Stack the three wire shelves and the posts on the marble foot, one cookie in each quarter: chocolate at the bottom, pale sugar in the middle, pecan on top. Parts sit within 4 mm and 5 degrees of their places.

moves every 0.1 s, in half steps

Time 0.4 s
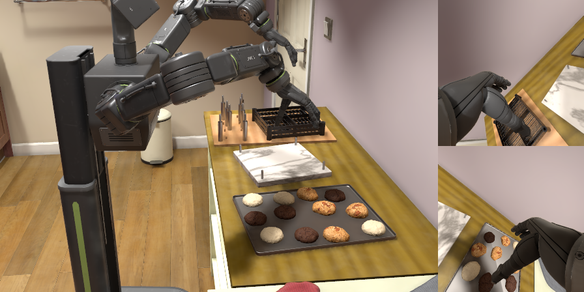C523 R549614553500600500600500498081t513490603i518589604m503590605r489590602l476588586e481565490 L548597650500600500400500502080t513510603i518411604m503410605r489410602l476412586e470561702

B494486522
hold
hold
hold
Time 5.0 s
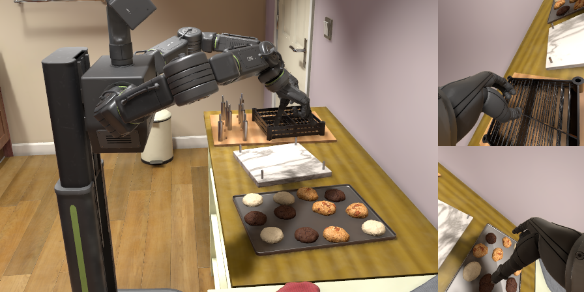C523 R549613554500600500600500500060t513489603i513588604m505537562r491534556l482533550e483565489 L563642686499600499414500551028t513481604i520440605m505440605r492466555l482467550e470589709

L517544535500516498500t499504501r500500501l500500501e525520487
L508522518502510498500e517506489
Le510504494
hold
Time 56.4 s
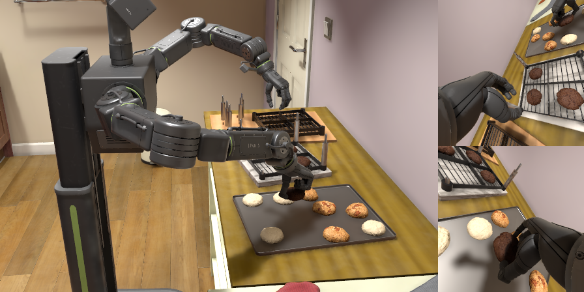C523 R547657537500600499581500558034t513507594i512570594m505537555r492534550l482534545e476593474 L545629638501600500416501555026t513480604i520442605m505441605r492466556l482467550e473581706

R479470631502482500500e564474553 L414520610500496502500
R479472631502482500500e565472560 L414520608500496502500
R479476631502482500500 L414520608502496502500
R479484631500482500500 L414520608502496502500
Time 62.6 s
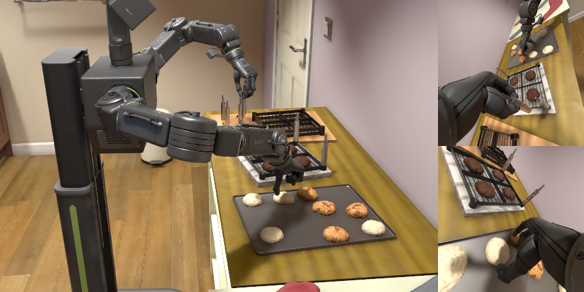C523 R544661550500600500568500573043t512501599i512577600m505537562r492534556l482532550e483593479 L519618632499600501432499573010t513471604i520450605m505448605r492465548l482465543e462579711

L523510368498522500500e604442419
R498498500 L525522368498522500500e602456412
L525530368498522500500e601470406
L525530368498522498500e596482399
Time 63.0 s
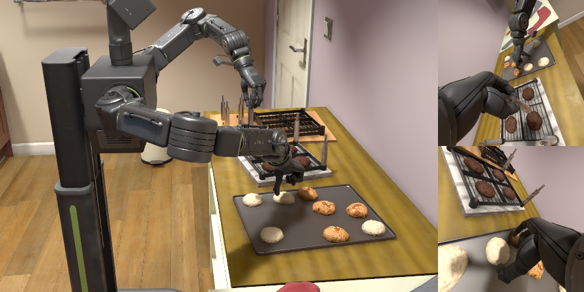C523 R544662550500600500568500573043t512501599i512577600m505537562r492534556l482532550e483593479 L524620609499600501441499581010t513471604i520450605m505448605r491465547l482465542e480570696

L523532368497522497500e589490393
L523534370497522497500e584502390
L524540376498520500500e576512390
L519558396498518500500e565526404
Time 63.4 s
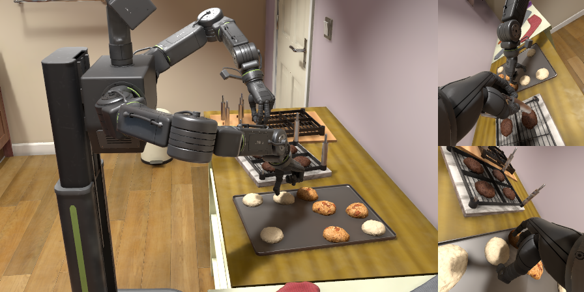C523 R544661550500600500568500573043t512501599i512577600m505537562r492534556l482532550e483593479 L528626587499600501452499588010t513471604i520450605m505448605r491465547l482465542e494569678

L515576421498514498500
L508574455
L504560482
L500536498
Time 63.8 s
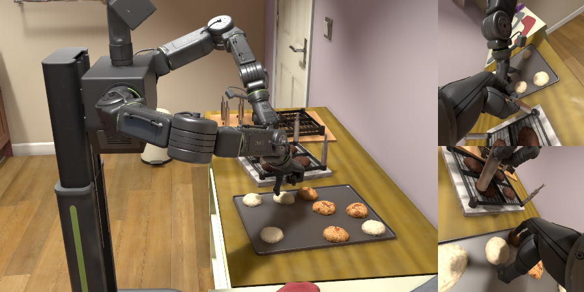C523 R544662550500600500568500573043t512501599i512577600m505537562r492534556l482532550e483593479 L530638577500600501458499591010t513471604i520450605m505448605r491465547l482465542e501574667

L500518502498500500500
hold
hold
hold
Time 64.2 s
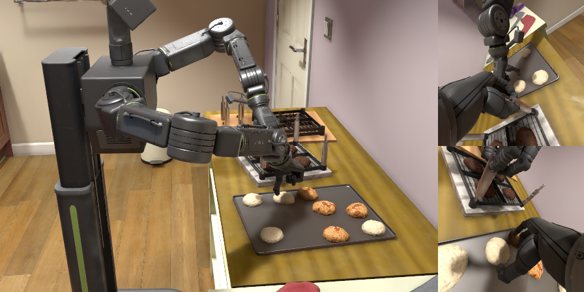C523 R544661550500600500568500573043t512501599i512577600m505537562r492534556l482532550e483593479 L530640577500600500458500591010t513471604i520450605m505448605r491465547l482465542e502576667

hold
hold
hold
R497498505 L497498505
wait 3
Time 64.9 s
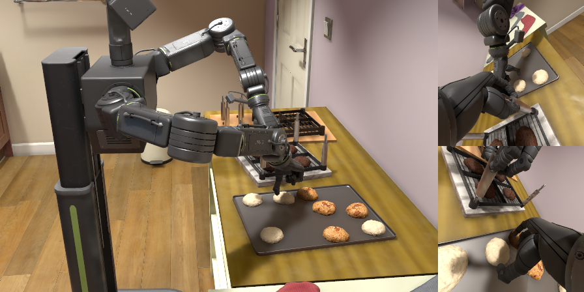C523 R544661551500600500568500573043t512501599i512577600m505537562r492534556l482532550e483593479 L530640577500600500458500591010t513471604i520450605m505448605r491465547l482465542e502576668

hold
L497504503496500499500
L497510505494500501500
L496518507494500501500
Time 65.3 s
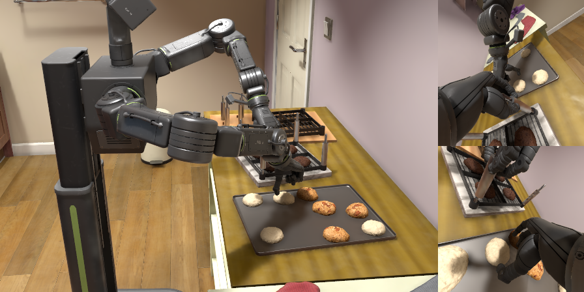C523 R544661551500600500568500573043t512501599i512577600m505537562r492534556l482532550e483593479 L530642577500600498458502591010t513471604i520450605m505448605r491465547l482465542e502576669

L497522505496500501500
L497524503
L496524501
L496518501
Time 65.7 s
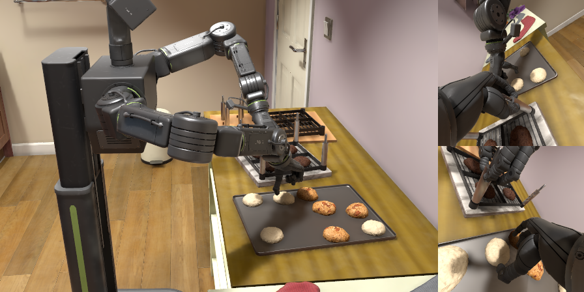C523 R544661551500600500568500573043t512501599i512577600m505537562r492534556l482532550e483593479 L530646578499600497458503591010t513471604i520450605m505448605r491465547l482465542e502579669

hold
L498502502
Lt500488496m500505498r500499500
hold
hold
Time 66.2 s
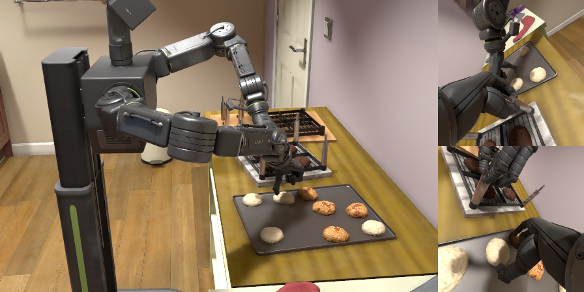C523 R544661551500600500568500573043t512501599i512577600m505537562r492534556l482532550e483593479 L530646578499600497458503591010t513471604i520450605m505448605r491464547l482465542e502580669

L498500502t500494498i499503499m500503499
L498496502t501500500i500499500m500501500r500501500
Lt500501500m500499500
L498492502t500501500i500498500m500498500e498492498
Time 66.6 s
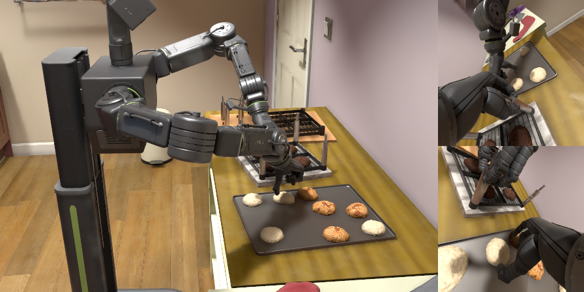C523 R544661551500600500568500573043t512501599i512577600m505537562r492534556l482532550e483593479 L530646578499600497458503591012t513473604i520448605m506447605r491465547l482465542e502580669

L498478502t500502500i500498500m500498500e496486501
L497458503t500502500i500497500m500497500e493480505
L500430508t500509500i500491500m500492500r500500502l500502502e485470513
L503410521500498500500r500501503l500502505
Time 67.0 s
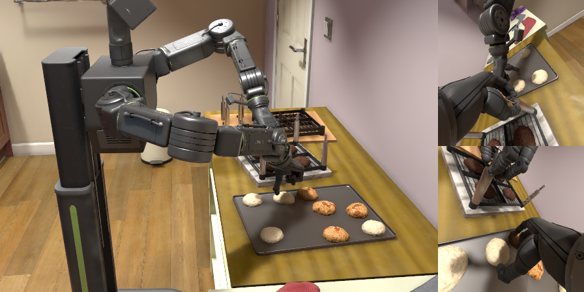C523 R544661551500600500568500573043t512501599i512577600m505537562r492534556l482532550e483593479 L530640578499600497458503591020t513476604i520444605m506443605r492465548l482465543e501576670

L514416554500492500500r500502504l500501503
L523438589500488500500t500503500i500497500r500501505l501501503
L532466616500484500500l501501503
L537484627500482500500l501501503e452518586
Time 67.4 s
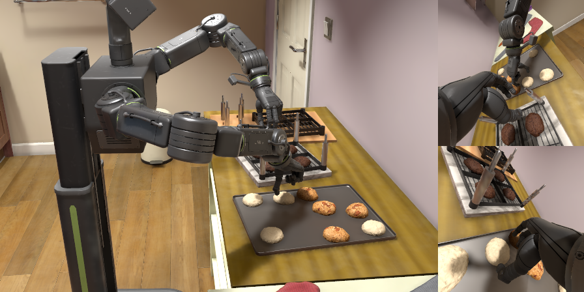C523 R544661550500600500568500573043t512501599i512577600m505537562r492534556l482532550e483593479 L534629590500600497452503588032t513483604i520438605m506438605r492467553l482467547e495574681

L538494631502482500500r500500502l500500502e449520581
L538498632502482500500e449522575
L538500632502482500500l500500501e448524568
L538500632502480500500r500500501
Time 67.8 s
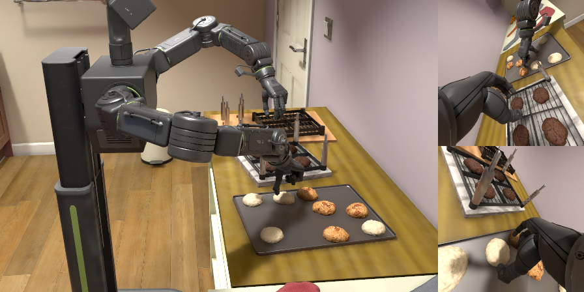C523 R544661551500600500568500573043t512501599i512577600m505537562r492534556l482532550e483593479 L541628612500600497443503582033t512483604i520438605m506438605r492467555l482467549e486578694

L538504633502480500500
L538510631502482500500
L539520630502482500500
L537532627504482499500e466528531
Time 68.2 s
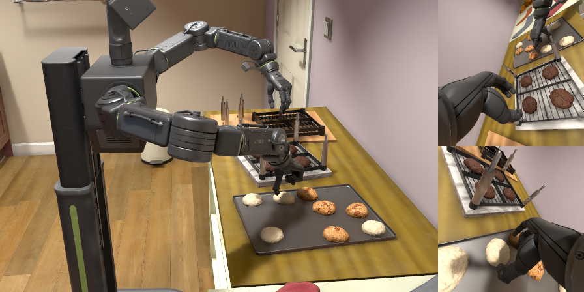C523 R544661551500600500568500573043t512501599i512577600m505537562r492534556l482532550e483593479 L547629635500600497435502576033t513483604i520438605m506438605r492467556l482468550e477583703

L536540625504482501500e470524526
L536544623502482498500
L536546623502482500500
L536548623502482498500
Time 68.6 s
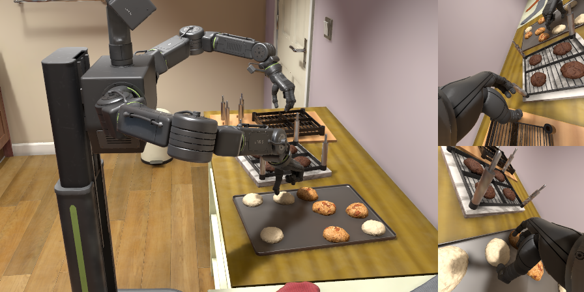C523 R544661551500600500568500573043t512501599i512577600m505537562r492534556l482532550e483593479 L554637656500600498427501568033t513483604i520438605m506438605r492467556l482468550e472588708

L536548623502482498500
L535548620502482498500e499522504
L533546616502484500500
L531542607502484500500
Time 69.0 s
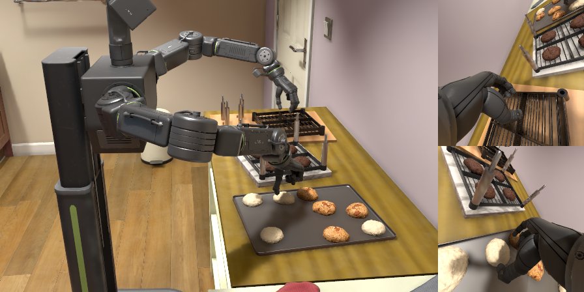C523 R544661551500600500568500573043t512501599i512577600m505537562r492534556l482532550e483593479 L560645677500600498421501561033t513483604i520438605m506438605r492467556l482468550e471593709

L526534586502488498500
L517524561502490498500
L509512533
L503504515
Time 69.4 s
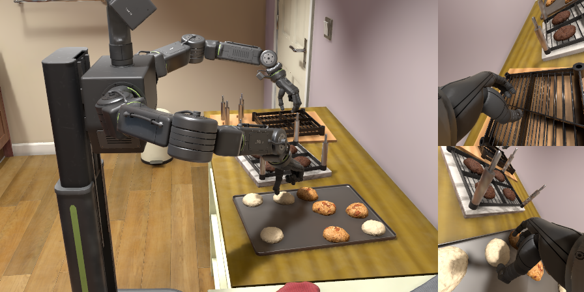C523 R544661551500600500568500573043t512501599i512577600m505537562r492534556l482532550e483593479 L564650689500600499417501556033t513483604i520438605m506438605r492467556l482468550e473596709

hold
hold
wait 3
L497498495
hold
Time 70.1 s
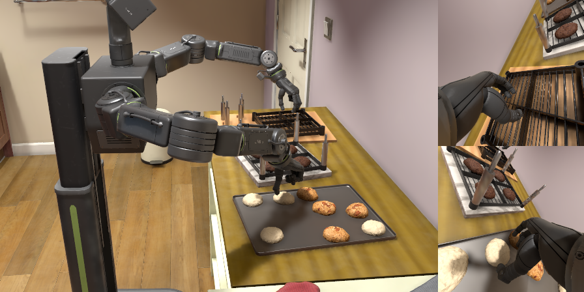C523 R544661551500600500568500573043t512501599i512577600m505537562r492534556l482532550e483593479 L564651690500600499417500555033t513483604i520438605m506438605r492467556l482468550e473596709

L499498496
hold
hold
hold
L496510499502500500500
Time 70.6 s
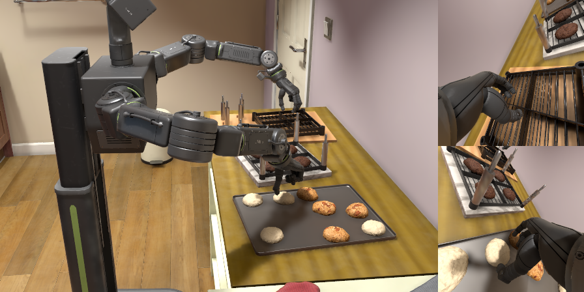C523 R544661551500600500568500573043t512501599i512577600m505537562r492534556l482532550e483593479 L565651689500600499417500555033t513483604i520438605m506438605r492467556l482468550e473596708

L496524499
L498538500
L498544500
L498540498
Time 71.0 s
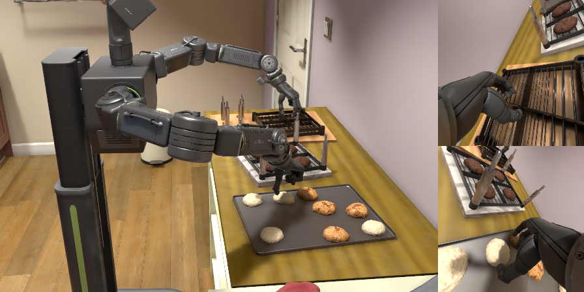C523 R544661551500600500568500573043t512501599i512577600m505537562r492534556l482532550e483593479 L565656689500600500417500555033t513483604i520438605m506438605r492467556l482468550e474598708

L497532497
L497518497
hold
hold
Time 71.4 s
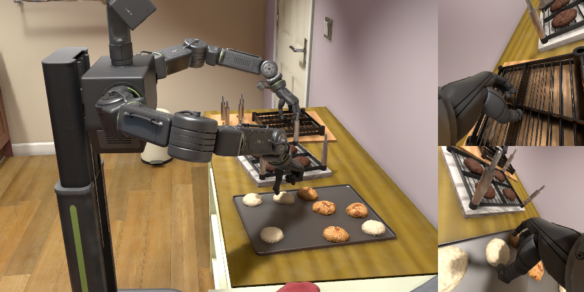C523 R544661551500600500568500573043t512501599i512577600m505537562r492534556l482532550e483593479 L564660689500600500417500555033t513483604i520438605m506438605r492467556l482468550e474599708

L498498500
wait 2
L498500500t500496500i500505500m500505500
L498502500
Lt500496500i500505500m500505500
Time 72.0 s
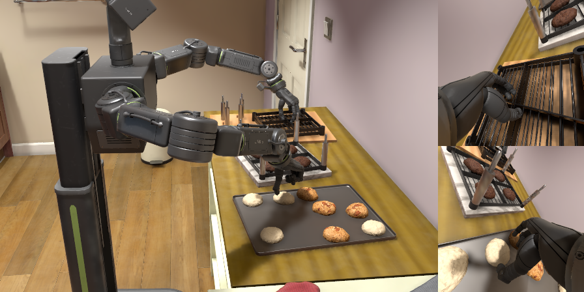C523 R544661551500600500568500573043t512501599i512577600m505537562r492534556l482532550e483593479 L564661689500600500417500555025t513480604i520442605m506442605r492467556l482468550e474600708

Lt500497500i500505500m500505500
Lt500497500i500505500m500505500
Lt500497500i500505500m500505500
Lt500497500i500505500m500505500
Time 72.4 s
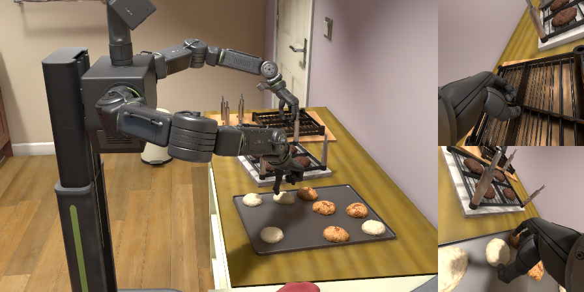C523 R544661551500600500568500573043t512501599i512577600m505537562r492534556l482532550e483593479 L565661689500600500417500555016t513477604i520447605m506448605r492467556l482468550e474600708

Lt500497500i500505500m500505500
Lt500497500i500505500m500505500
Lt500501500i500503500m500501500
Lt500495499i499502499m499502499r500500499
Lt501489497i499504498m499503498r500500498l501499498
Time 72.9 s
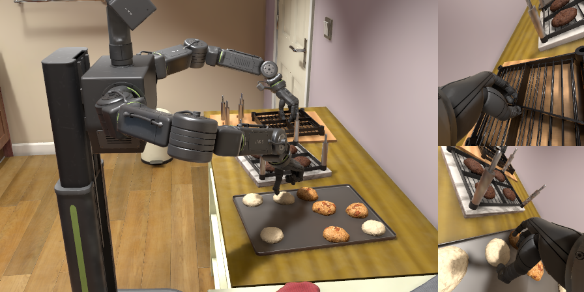C523 R544661551500600500568500573043t512501599i512577600m505537562r492534556l482532550e483593479 L565661689500600500417500555012t513476604i520451605m505451605r492467555l482468550e474600708

Lt501485496i499505498m499505497r500500497
L498496498i499505498
L497484497i499506498m500507497r500500498l500500498e505488497
L497468495r500500498
L495444493r500500498l500500498
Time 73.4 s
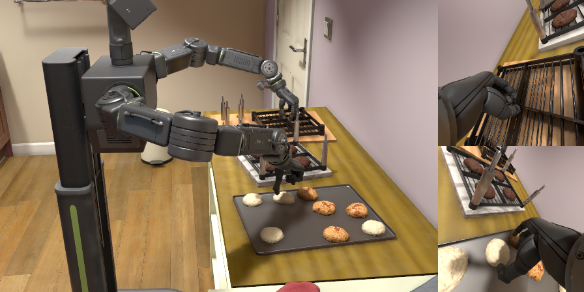C523 R544661551500600500568500573043t512501599i512577600m505537562r492534556l482532550e483593479 L565659689500600500417500555010t512474604i520451605m505452605r492467552l482467547e474598708

L495422487m500506498r500500498l500500498
L493402476
L491392465r500500498l500499498
L489388450500498500500e497456497
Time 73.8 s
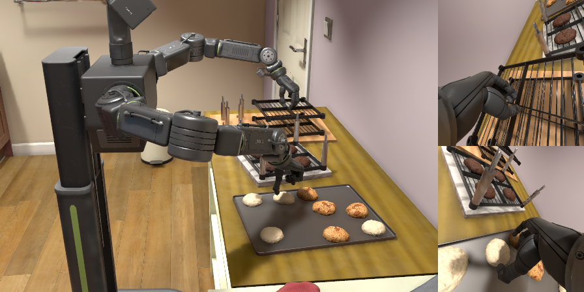C523 R544661551500600500568500573043t512501599i512577600m505537562r492534556l482532550e483593479 L564645686500600500417500555010t512474604i520452605m506452605r492467550l482466545e472593709

L485392437e495452495
L483402422500498500500m499506497r500499499l500499499
L479414411500498500500
L476434398500496500500
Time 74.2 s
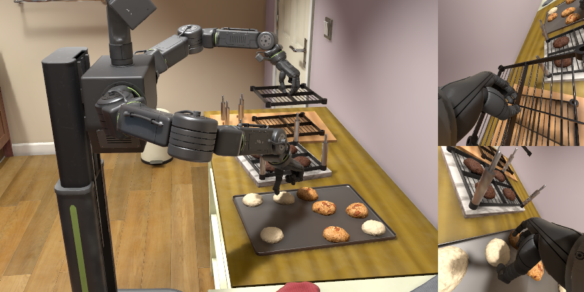C523 R544661551500600500568500573043t512501599i512577600m505537562r492534556l482533550e483593479 L562628674500600500416500554010t512474604i520452605m506452605r492466548l482465543e471586708

L476452388
L473472383500496500500t502487496r500499499
L474488379e526470473
L472502379500496500500e532468468
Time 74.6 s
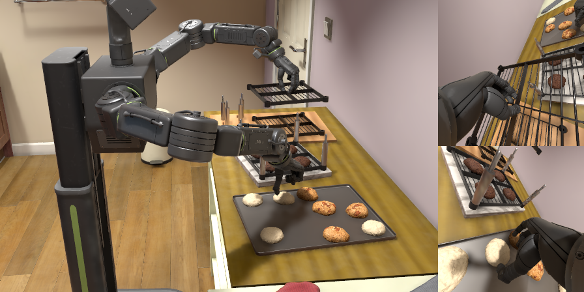C523 R544661551500600500568500573043t512501599i512577600m505537562r492534556l482532550e483593479 L558622655500600501415500552010t513474604i520452605m506452605r492465548l482465543e474581705

L472508377e537468463
L472510377498496500500e540472460
L472512377e546472451
L472512379498496502500e547472445
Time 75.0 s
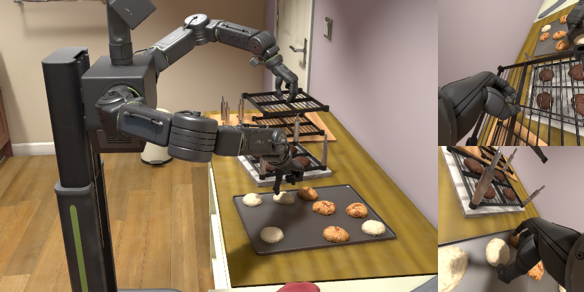C523 R544661551500600500568500573043t512501599i512577600m505537562r492534556l482532550e483593479 L554624634500600501414500550010t513474604i520452605m506452605r492465547l482465543e480576699

L473512381e548472439
L475510392500496500500
L478508407
L481506428
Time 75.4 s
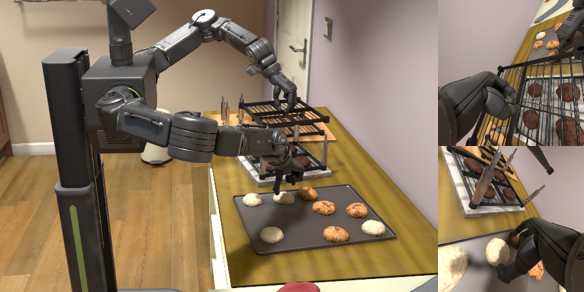C523 R544661551500600500568500573043t512501599i512577600m505537562r492534556l482532550e483593479 L550626615500600501413500549010t513474604i520452605m506452605r492465547l482465543e487571689

L487504450
L492502474
hold
L497498497498500500500
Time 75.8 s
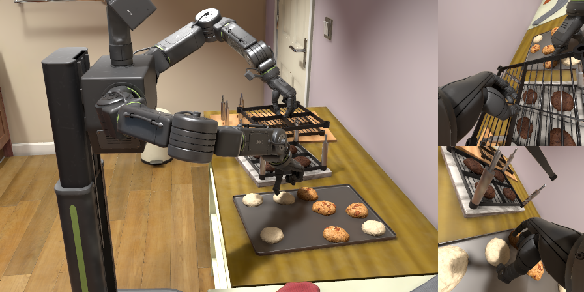C523 R544661551500600500568500573043t512501599i512577600m505537562r492534556l482532550e483593479 L548627609500600501413500548010t513474604i520452605m506452605r492465547l482465543e490570685

hold
hold
hold
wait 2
L497498503
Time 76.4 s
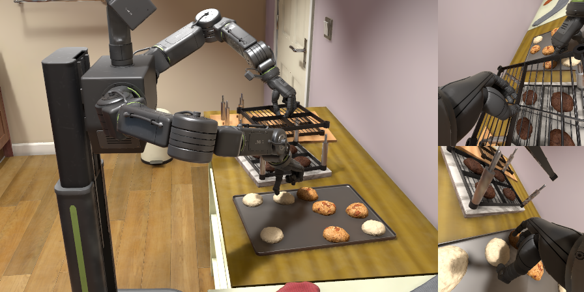C523 R544661551500600500568500573043t512501599i512577600m505537562r492534556l482532550e483593479 L548627609500600500413500548010t513474604i520452605m506452605r492465547l482465543e490570685

hold
L497498503
hold
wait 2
Lt500487496r499499499l501500502
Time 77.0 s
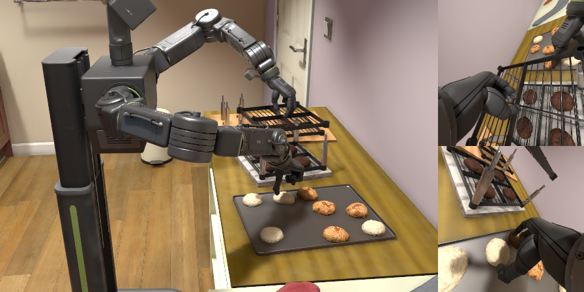C523 R544661551500600500568500573043t512501599i512577600m505537562r492534556l482532550e483593479 L548627609500600500413500548010t513474604i520452605m506452605r492465547l482465543e490570685

hold
hold
Lt501487496l501501501
hold
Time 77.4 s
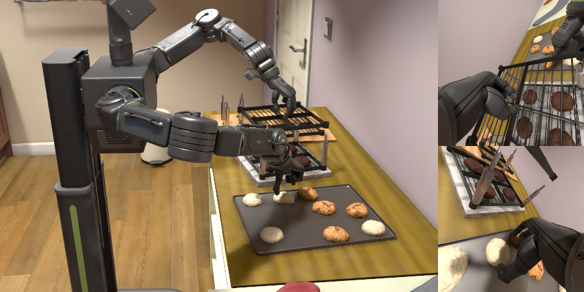C523 R544661551500600500568500573043t512501599i512577600m505537562r492534556l482532550e483593479 L548627609500600500413500548010t512474604i520452605m506452605r491464547l482466545e490570685

Ll501501501
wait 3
L498502500500498498500
L498506500
L498512500500496498500
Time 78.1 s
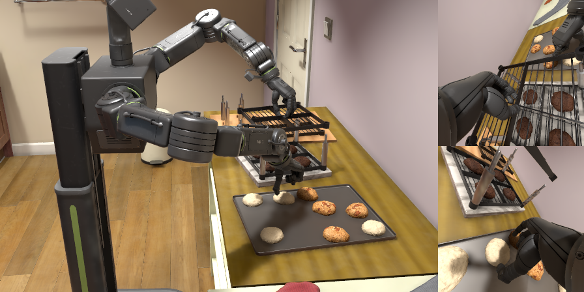C523 R544661551500600500568500573043t512501599i512577600m505537562r492534556l482532550e483593479 L548628609501600500412501548010t512474604i520452605m506452605r491464547l482466545e490570685

L498516500
L498516500
L498512500
hold
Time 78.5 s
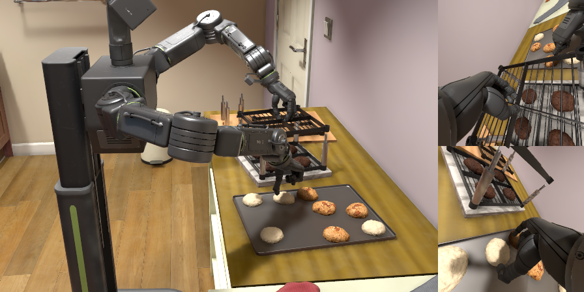C523 R544661551500600500568500573043t512501599i512577600m505537562r492534556l482532550e483593479 L549631609501600500412501547010t512474604i520452605m506452605r491464547l482466545e491571685

L498502502
L498500502
hold
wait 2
R498508500 L498502500
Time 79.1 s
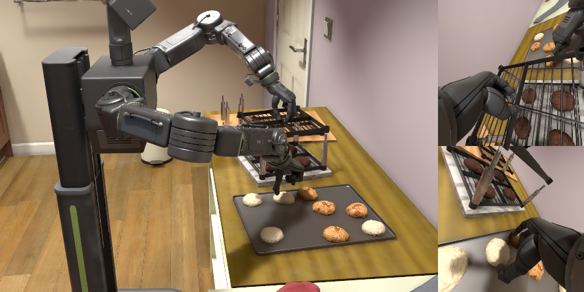C523 R544661551500600500568500573043t512501599i512577600m505537562r492534556l482532550e483593479 L549631609501600500412501547010t512474604i520452605m506452605r491464547l482466545e491572685

R496520499 L498508500502500498500
R496530499 L498516502
R496534499 L498520502e505504495
R496532499 L498526502e507508495
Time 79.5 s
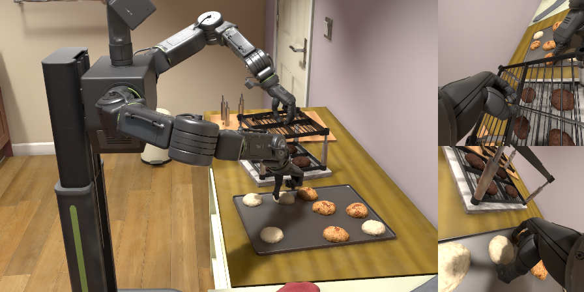C523 R544666550500600500568500573043t512501599i512577600m505537562r492534556l482532550e484595479 L549634609502600501412501547010t512474604i520452605m506452605r491464547l482466545e492572684

R496526501 L498532502e509512496
R496516501 L498530502e509514496
R498508502 L498526502e507510497
hold
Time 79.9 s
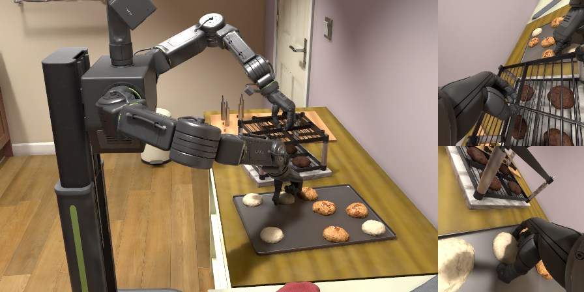C523 R544669550500600500568500573043t512501599i512577600m505537562r492534556l482532550e484597480 L549639609502600501412501547010t512474604i520452605m506452605r491464547l482466545e493574684

hold
L496500499
hold
hold
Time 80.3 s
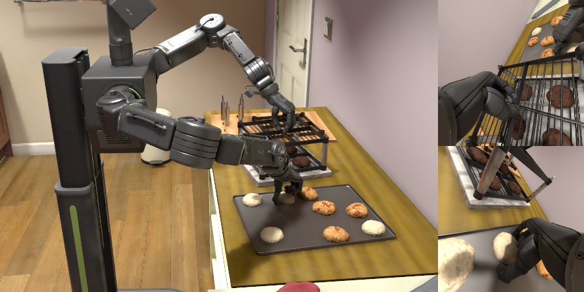C523 R544669550500600500568500573043t512501599i512577600m505537562r492534556l482532550e485597480 L549640609502600501412501547010t512474604i520452605m506452605r491464547l482466545e493574684

hold
R498504502t500505494i500495494 L498498502t501493498i500503499m500503499l500501501
R498510502 L498496502t501500500i500501500m500501500l500500501
R498512500t500505494i500496494 Lt500501500i500499500m500499500l500499500
R498510500t500504496i501496496 L498492502t500501500i500498500m500498500l500499499
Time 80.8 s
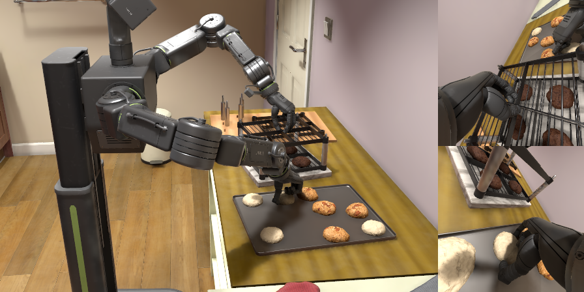C523 R544671550500600500568500573035t513506594i512572594m505537562r492534556l482532550e485597480 L549640609502600501412501547012t513476604i520451605m506451606r491464547l482466546e493574684

Rt500501500i500499500 L494480507t500502500i500497500m500497500
Rt500502502i501496501m500500499r500500499l500500499 L490464516500498500500t500502500i500497500m500497500
Rt500504502i501495501m500500497r500500497l501500498 L477456546498496500500t500506500i500492500m500491500r500500501l501501502
Ri501494499 L463454576498494502500t500503500m499493500r500502505
